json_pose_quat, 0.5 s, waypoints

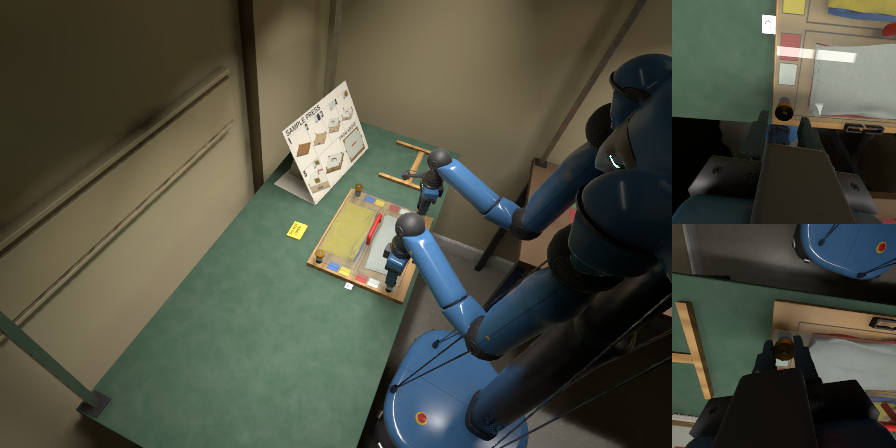R 430 -279 48, 0 0 -100, -44 90 0, 27. L 384 63 80, -2 0 -100, 4 -100 0, 43. Base. Camera 265 769 1069, 28 -59 -75, -85 -52 9
{"right": {"position": [0.430, -0.279, 0.048], "rotation": [0.001, 0.227, -0.974, 0.002], "gripper": 0.027}, "left": {"position": [0.384, 0.063, 0.080], "rotation": [0.001, -1.000, -0.018, 0.008], "gripper": 0.043}, "base": [0.000, 0.000, 0.000]}

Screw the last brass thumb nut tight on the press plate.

{"right": {"rotation": [-0.001, 0.198, -0.980, 0.002], "gripper": 0.042}, "left": {"rotation": [0.000, -1.000, -0.019, 0.008]}}
